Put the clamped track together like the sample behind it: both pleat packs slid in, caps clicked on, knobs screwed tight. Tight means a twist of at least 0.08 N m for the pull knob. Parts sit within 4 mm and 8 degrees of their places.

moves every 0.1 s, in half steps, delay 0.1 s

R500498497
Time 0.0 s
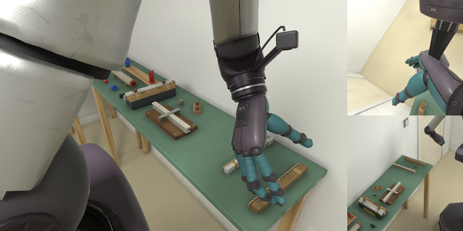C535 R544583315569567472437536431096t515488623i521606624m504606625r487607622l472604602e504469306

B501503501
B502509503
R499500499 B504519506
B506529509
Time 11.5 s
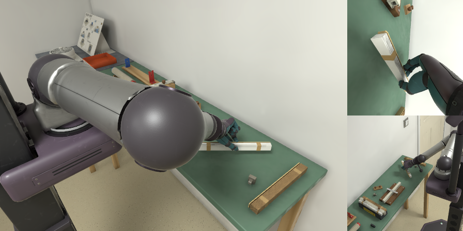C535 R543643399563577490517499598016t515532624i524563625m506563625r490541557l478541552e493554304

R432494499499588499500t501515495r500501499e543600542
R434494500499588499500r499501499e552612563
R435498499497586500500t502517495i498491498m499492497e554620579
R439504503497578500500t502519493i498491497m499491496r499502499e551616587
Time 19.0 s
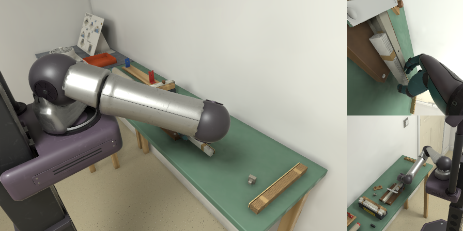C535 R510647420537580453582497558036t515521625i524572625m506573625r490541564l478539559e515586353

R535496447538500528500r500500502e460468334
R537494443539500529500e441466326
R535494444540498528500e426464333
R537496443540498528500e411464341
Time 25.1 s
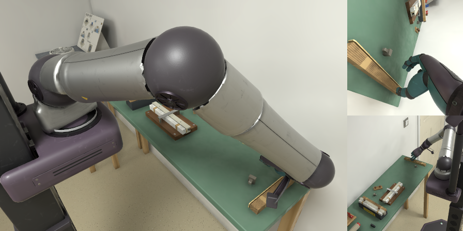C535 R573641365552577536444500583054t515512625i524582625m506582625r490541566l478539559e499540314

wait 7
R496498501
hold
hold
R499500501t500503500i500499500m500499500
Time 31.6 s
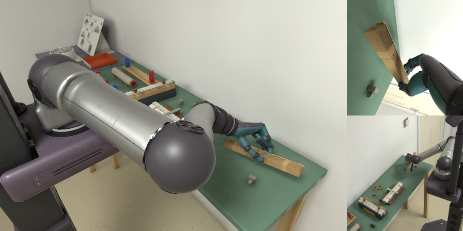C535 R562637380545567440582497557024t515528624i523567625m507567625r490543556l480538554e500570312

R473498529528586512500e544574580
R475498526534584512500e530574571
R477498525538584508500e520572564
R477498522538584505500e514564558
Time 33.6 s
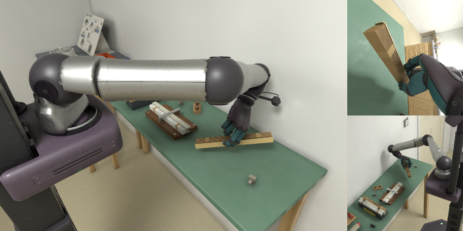C535 R538638401450585513474500403024t515528624i523567625m507567625r490543556l480538554e519562356

R467516518510590519500
R467522518511588517500
R467530518511580514500
R467536521510570513500e492482460
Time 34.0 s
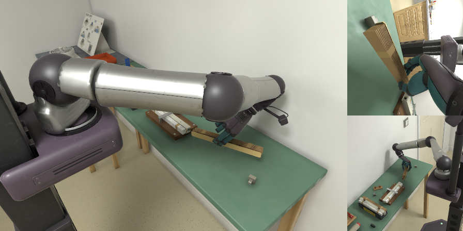C535 R533641405455580540432499426024t515528624i523567625m507567625r490543556l480538554e517568346

R471538522508548509500e499472484
R480536519e504478504
R487528512
R491516505501504501500
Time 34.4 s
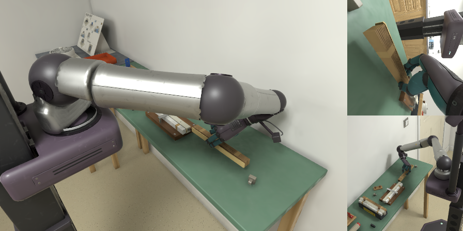C535 R530646409461577551419498442024t515528624i523567625m507567625r490543556l480538554e517566344

hold
hold
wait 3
R496498504
R493498507500500497500
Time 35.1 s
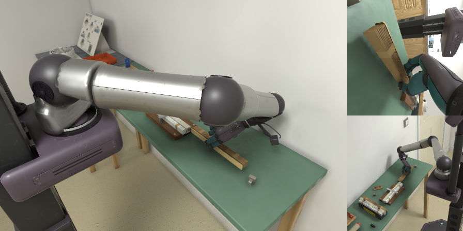C535 R529647409461576552418498442024t515528624i523567625m507567625r490543556l480538554e517566344

R491498508
R491498508
R491500508
R491500508
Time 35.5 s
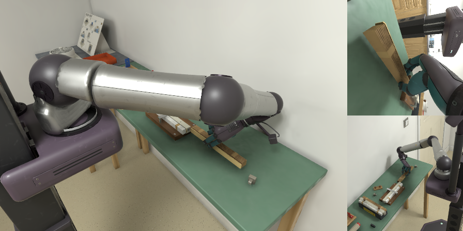C535 R529647410462577552418499442024t515528624i523567625m507567625r490543556l480538554e517566344

R491498508
R493498507
hold
hold
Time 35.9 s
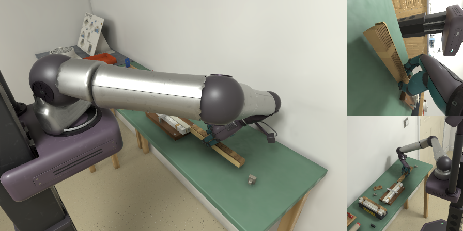C535 R528647412462577552418499442024t515528624i523567625m507567625r490543556l480538554e517566345

hold
hold
R490498510
R483498519
R475498532
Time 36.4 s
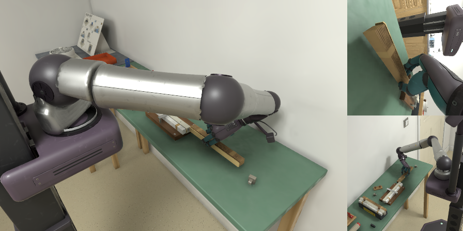C535 R527647413462577552418499442024t515528624i523567625m507567625r490543556l480538554e517566345

R469498540
R461498554
R452498563
R452500565
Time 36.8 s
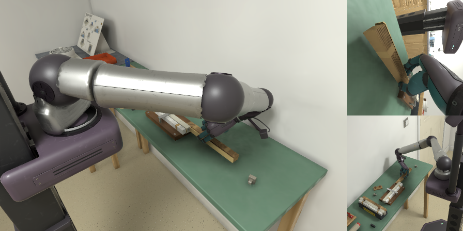C535 R522647419462577552418499442024t515528624i523567625m507567625r490543556l480538554e518566348

R456500556
R472498538
R484498518
R493498507
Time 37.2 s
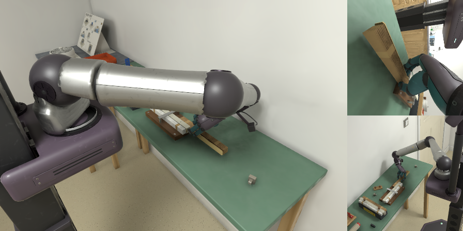C535 R516647428462577552418499442024t515528624i523567625m507567625r490543556l480538554e518566351

hold
hold
hold
Rt500509498i500496499m500496499l500500501
Rt501500500i500499500m500499500l500500501
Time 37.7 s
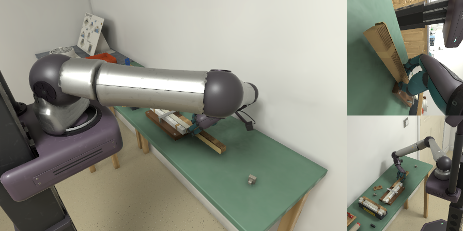C535 R516647428462577552418499442024t515528624i523567625m507568625r490543556l479538554e518566351

Rt500498500i500502500m500502500l501500500
Rt500496500i500504500m500504500l500500499
Rt499492500i500508500m500508500r500499502l500500501
Rr500498506l500501503
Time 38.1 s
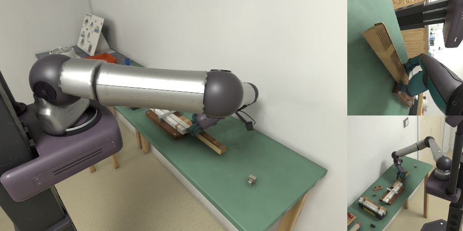C535 R516647428462577552418499442034t515523624i524572625m507572625r490543556l479538554e518566351

Rr500499504l500500503
Rr500497504
R506498489r500498504l500500502
R520498466
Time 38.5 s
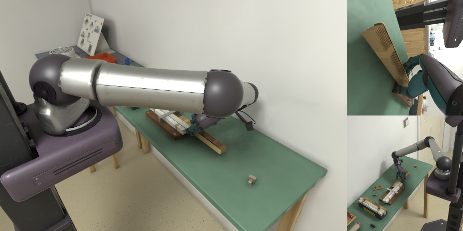C535 R516647428462577552418499442043t514518624i524576625m507576625r490540562l478538557e518566351

R539498440
R557500415r500500502l500501501
R569500398
R574500390r500501501
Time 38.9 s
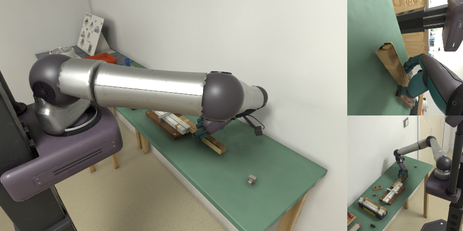C535 R524647417462577552418499442043t514518624i524576625m507576625r490540565l478539559e517566346

R577498387501500499500
R576498386
R578500408
R583506451
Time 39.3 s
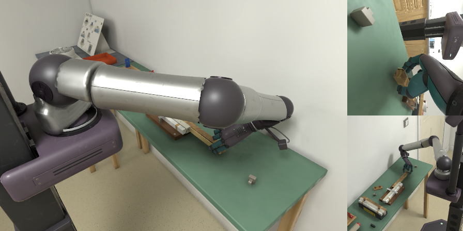C535 R537647399463576553418500442043t514518624i524576625m507576625r490540566l478539559e516566342

R562508501
R520506544
R477504569
R453500578
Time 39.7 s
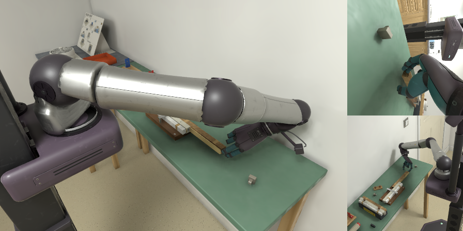C535 R543648402462576553418499442043t515518624i524576625m507576625r490540566l478539559e518569349

R445498581m499500500
R442498581
R440498582
R440498582
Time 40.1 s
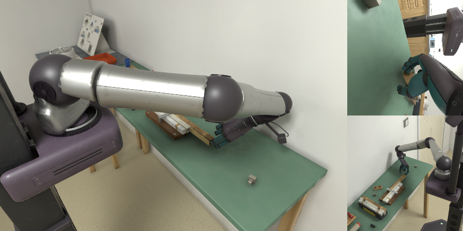C535 R535648415463577552418500442043t515518624i524576625m506576625r490540566l478539559e518568352

R442498581
R443498579
R448498572
R455498560
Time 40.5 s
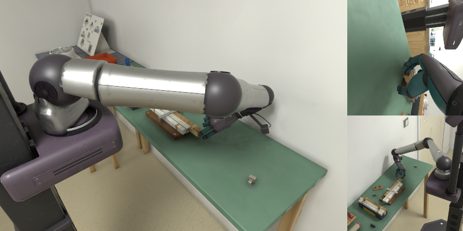C535 R526648428463577552418500442043t515518624i524576625m506576625r490540566l478539559e519569356

R465498545
R472498535
R481498524
hold
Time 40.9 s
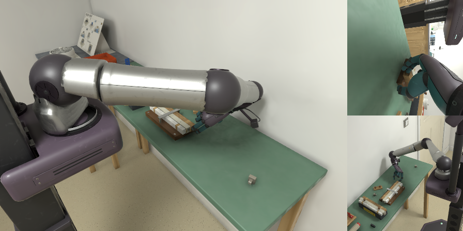C535 R521648434463577552418500442043t515518624i524576625m506576625r490540566l478539559e519569359

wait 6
R499500499
hold
hold
R504482490
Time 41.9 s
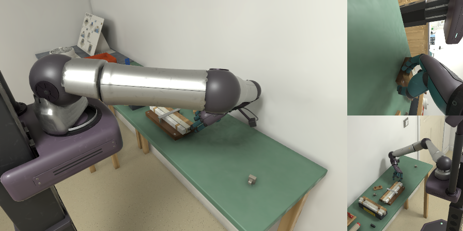C535 R520648435463576553418500442043t515518624i524576625m506576625r490540566l478539559e519569359

R510464479500498500500
R522454462499488499500
R529458453499476499500
R531470451497468497500
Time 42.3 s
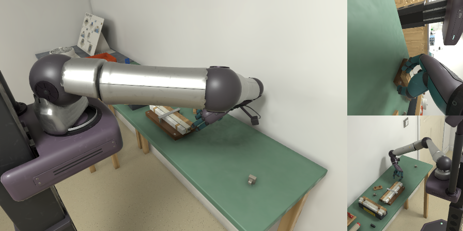C535 R523644431461577551420500440043t515518624i524576625m506576625r490540566l478539559e519565357

R525482459499466499500
R515492472499476499500
R507496485
hold
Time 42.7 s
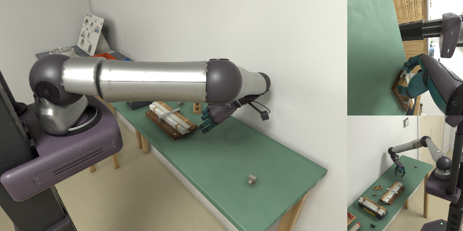C535 R526641425454577544431500428043t515518624i524576625m506576625r490540566l478539559e519563360

hold
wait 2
Rt501499501i500502501
Rt500492502i498509502m500491497
Rt500482501i495519501m499475480
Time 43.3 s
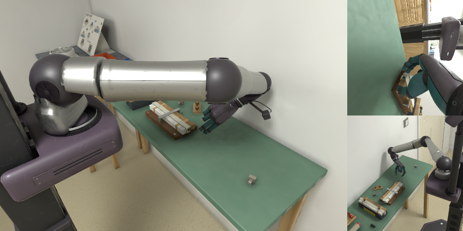C535 R527641425454577543432500427045t515517624i524578626m506576625r490540566l478539559e519563360

Rt500476499i495524498m500469460
Rt500478497i494519496m500480461
Rm501492475
Rm501499488
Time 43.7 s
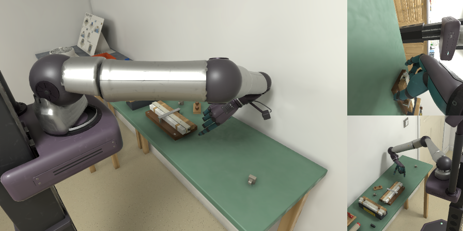C535 R527641425454577543432500427067t515491624i517603624m506544584r490540566l478539559e519563360

Rm501500493
Rm500500496
hold
hold
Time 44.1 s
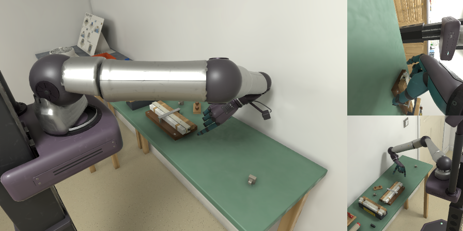C535 R527641425454577543432500427071t515488623i516605623m506543575r490540566l478539559e519563360

hold
R509498480499480499500t500513502i499488502
R522498459497460497500t500517502i499481502
R540498434497436494500t501516501i500483501e502472548
R548498418496420493500t500511500i500487500e500452558
R556498405496410490500t500511500i500495500e497424566
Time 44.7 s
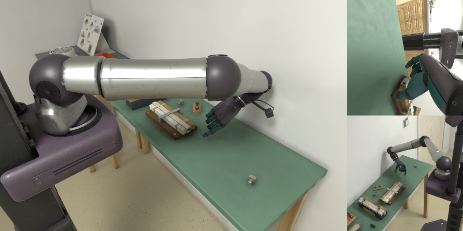C535 R531641418447579532449501414045t515505625i515587625m506543575r490540566l478539559e520560366

R557496401496404490500t500507500i500494500e492418552
R559494397496402490500i500496500e491424531
R557494395499402490500t500503500i500496500
R556496394499400490500t500501500i500497500
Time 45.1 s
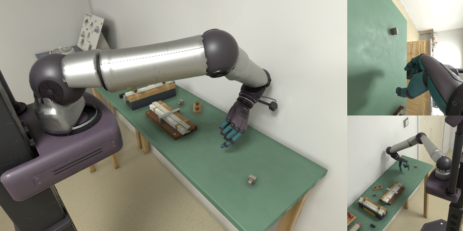C535 R540641401443582502498501400033t515513625i515580625m506543575r490540566l478539559e519548371

R555496395500400489500t501511499i501488499m500500498r500500499l501500499
R553496396502402490500t500503500i500496500m500500499r499500500l501500500
R549496401503406492500t500499500i500503500m500500501r500500501
R541498413503418492500m500500501r500500501l500500501
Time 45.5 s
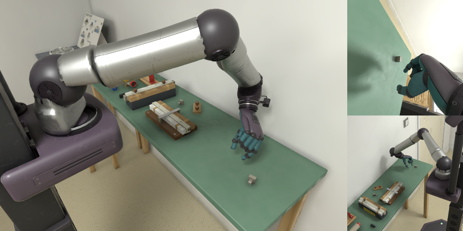C535 R549641384454585474549501413024t515519624i515573625m506543573r490540565l479539559e516537364

R531498431503434494500
R518498455502458496500t500499500
hold
hold
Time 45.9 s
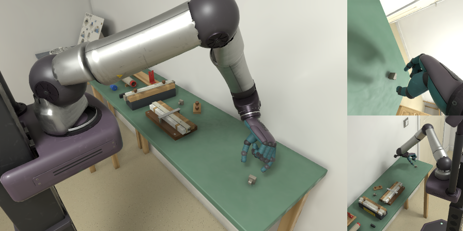C535 R555641373467586462576500435030t515515625i515578625m506543574r490540566l479539560e514531358

hold
hold
R497518497t500506500i500495500
R497536494
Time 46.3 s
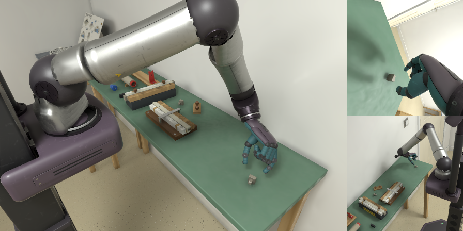C535 R555641372468586461577500436030t515515625i515578625m506543574r490540566l479539560e514531358

R496552493
R494554494t500504500i500497500
R493552496t501512498i501489498m500500498r500500498l500500498
R494544494t500504499i500496499m500501500r500500499l500500499
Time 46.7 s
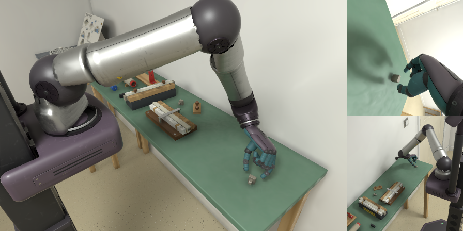C535 R555648371468586461577500436021t515522625i515573625m506543574r490540566l479539560e516536359

R496530496t500497500i500502500m500500501r500500501l501500500
Ri499505501r500500501l500500501
Rl500500501
hold
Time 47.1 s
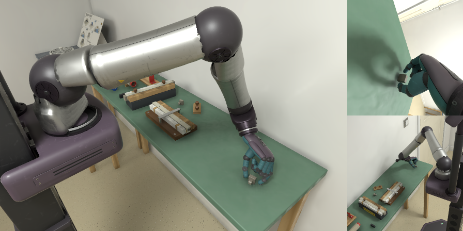C535 R555653371468586461577500436020t515522624i515572625m506543574r490540566l479539559e517539359

hold
Rt500506500i500491500
hold
Ri500496500
Rt500504500i500497500
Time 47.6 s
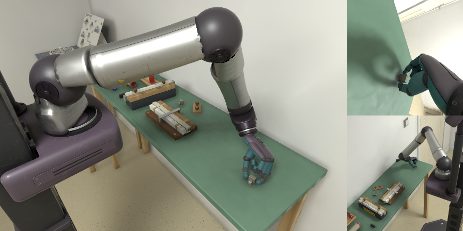C535 R555653371468586461577500436012t515527624i515565625m506543574r490540566l478539560e517539359

Rt500504500
Rt500502500
Rt501511497i502488497m500500498r500500498l501500498
Rt501519494i503480493m500500497r500500497
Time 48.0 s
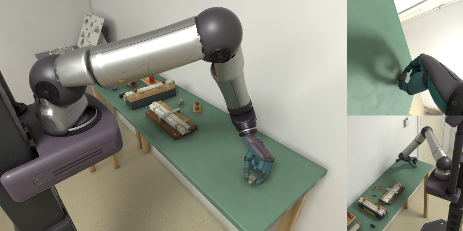C535 R555653371468586461577500436008t515530624i516563625m506543574r490540566l479539559e517539359

R499484501500502500500m500500497r500500497l501500497
R497458503t501517495i502483494m500500497r500500497l501500497
R487444515500516500500t501515495i502486495m500500497r500500497
R471448533500536500500t501513496i502487496m500500497r500500497l500500498e497486508
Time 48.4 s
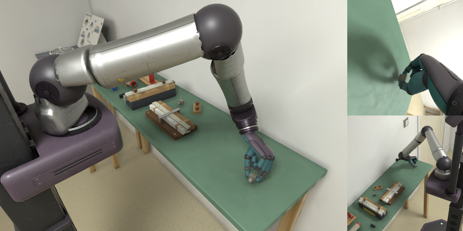C535 R554649371467586462576500435007t515530624i515562625m506543570r490540562l479539556e516536359

R458466551500554500500t502512497i502489497m500500497r500500497l500500498
R449482563500566500500t501511497m500500497l500500498
R446492565500572500500t501510497i501490497m500500497r500501497l500501498
R445496567500574500500t501509498i501491497m500500497l500501498
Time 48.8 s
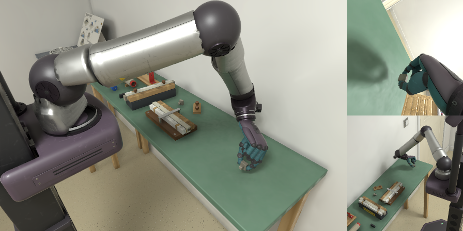C535 R547645381458587474551499414007t515530624i516562625m506544566r491540558l479539553e516538363

R442498567501574501500t501508498i501492497m500500497
R442498567500574503500t501507498i501492498m500501498r499501499l500501499
R442498567500574503500t501508498
R442498567500574503500t501511497i502489497m500501499r499501499l500501499
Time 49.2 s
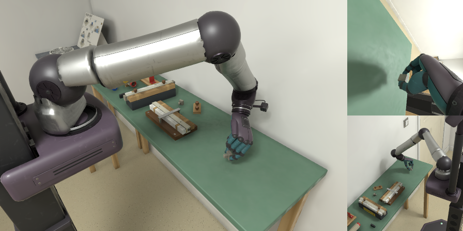C535 R538645392451587494512500401008t515530624i515563625m506544563r490541557l478541551e518543366

R441498565500574500500i502489497r500502499
R441496565500574500500t500509498i501491497
R441496565500574500500t501508498
R441498565501574501500i501492498
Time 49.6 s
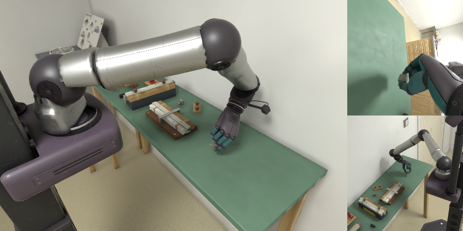C535 R528644403452587513472500404008t515530624i515562625m506545563r490543556l478541551e518546365

R438498565501574501500
R438498565501574501500t500509498
R438500565501572501500
R439504567500570500500t500507498i501492498e498518452
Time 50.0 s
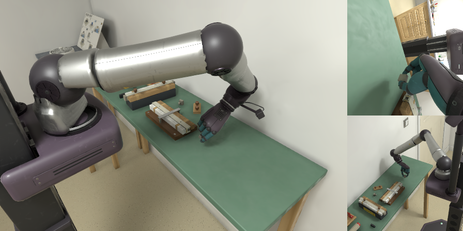C535 R519644415461587531437500423008t515530624i515563625m506545563r490543556l478541551e518547361

R446510560500558500500t501506499i501493498m500500501e499530456
R458520549501538499500t501505499i501494498r500499501l500500501e501534469
R472522532503520500500i501495498m500500502r500499502l501500502e503530492
R484516518t500505499m500500503r500499502
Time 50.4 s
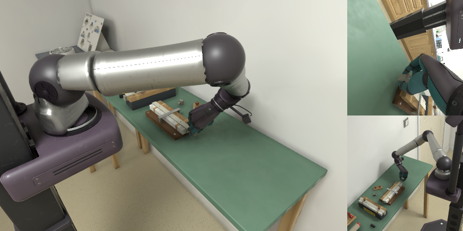C535 R512647424471587540419500441009t515529624i516562625m506545564r490542557l478541552e518551356

Rt501507498i501494498
Rt501510497i501490497m500500501
Rt501513496i502488496m500500499r500501499l500500499
Rt501515496i502485496m500500498r500501498
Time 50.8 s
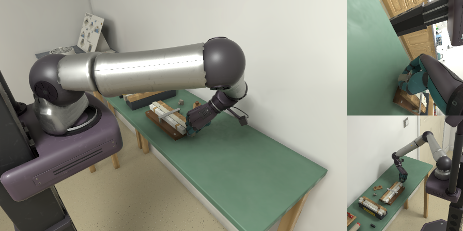C535 R512648425471586541418500442008t516530624i515563625m507545565r490542558l479541552e519552356

Rm500500498
R497498503i502485495
R497498506499500499500t501513496i502487495l500501499
R497498508t501510497i502490497m500501499
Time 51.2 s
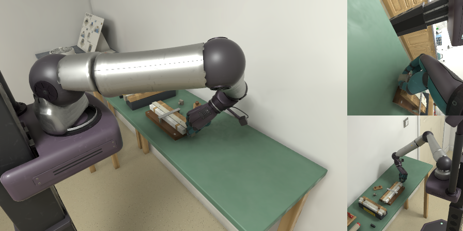C535 R511648425471586541418500442008t515530624i515562625m507545564r490543556l478542551e519552356

R496498507t500508498i501492498
hold
R493498501t501508498
Rt501507498i501492498
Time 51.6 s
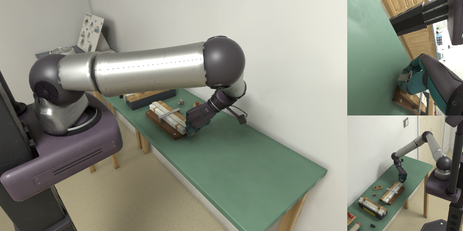C535 R511648426471587540418500442009t515530624i515563625m507545563r490543556l478542551e519552357

Ri501493498
R496498498t501506498m500499501l500499501
R496498501r500500501
R496498504l501499501
R496500507t500509498i501491498l501500500
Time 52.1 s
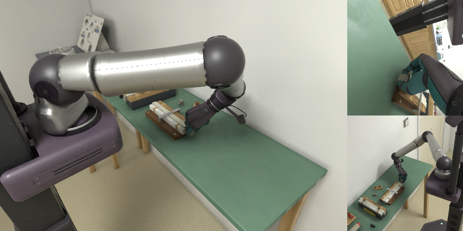C535 R510648426471587540418500442009t516530624i515562625m507544563r490543557l478541552e519552357

Rt501512497i502489497r499500499
hold
Rt501510498m500501499
Rt500508498i501491497
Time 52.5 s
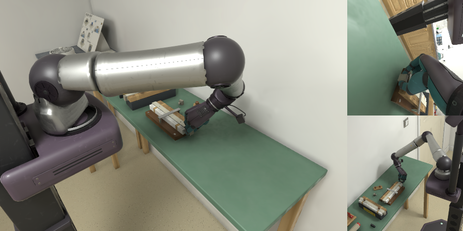C535 R510648427471587540419500442008t515530624i516563626m507544563r490543556l478541551e519552357

R499498499t501507498i501492497
Rt501506499i501493498
R496498501t501514496i502486495m500499502r500500501l500500501
R491498508t503526490i505475489
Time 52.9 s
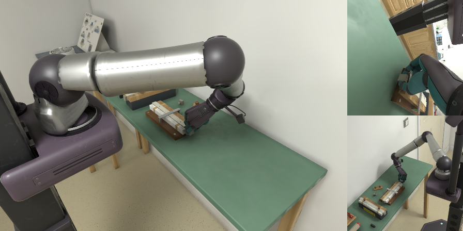C535 R510648427471587540418500442009t515530624i516562625m507545563r489543556l478541551e519552357

R488498514t504535484i506467483
R486498517m500501500r500500499l500500499
R486498517m500501499
R484498518
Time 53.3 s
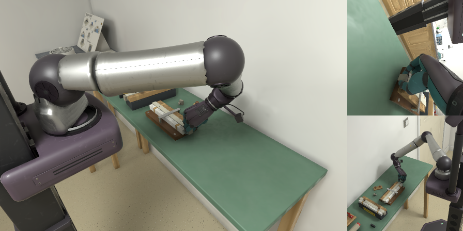C535 R509648429471587540418500442006t516532624i516562625m507545564r490543557l478541552e519552359

R484498518i506467483r500501499
hold
R487500515
hold
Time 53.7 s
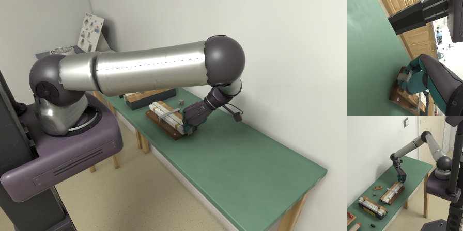C535 R508648429472587540418500442007t518532624i516562625m507545563r490543556l478541551e519552359

hold
R493498507t500533485m500500499
R497498500t502533485
R502498493
R506498489
